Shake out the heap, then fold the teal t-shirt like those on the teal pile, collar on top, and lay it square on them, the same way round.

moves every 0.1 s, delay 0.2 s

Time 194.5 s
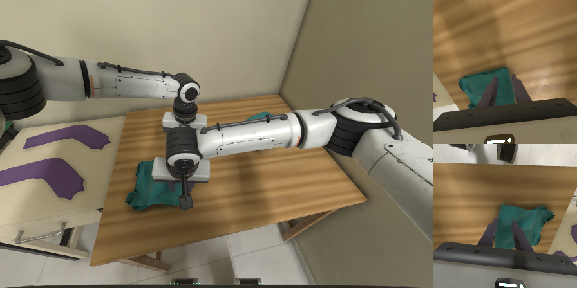C549 R472622308481597517402482493040e560549302 L471623341486599495599515503039e427527301 E500549

R502514498499499499500 L500515498500499501500
R500514498 L500514499
R499513499 L501513499e504506501
R500511499 L501511499e504504501
R501509499 L500508499e503503501
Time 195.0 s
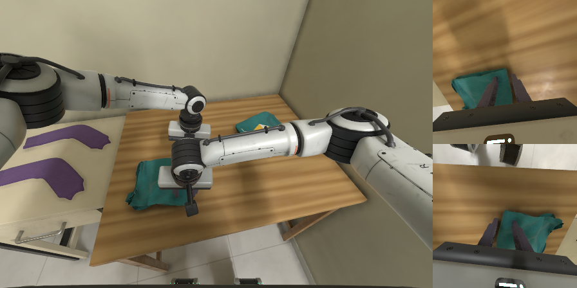C549 R473631307482597516402483491040e560553301 L472631340483598494598517505039e430532302 E500549

R500505500
L500501500
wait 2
L500501500
R500501500500500500494 L500501500500500500495
R500502500 L500502500
R500502500500500500486 L500502500500500500487
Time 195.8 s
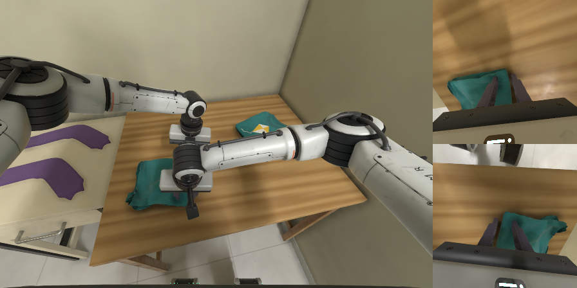C549 R473632307482597516402483491040e560554300 L472633340483598494598517505039e430533302 E500549

hold
hold
hold
R500500500500500500491 L500501500500500500490
L500501500500500500490
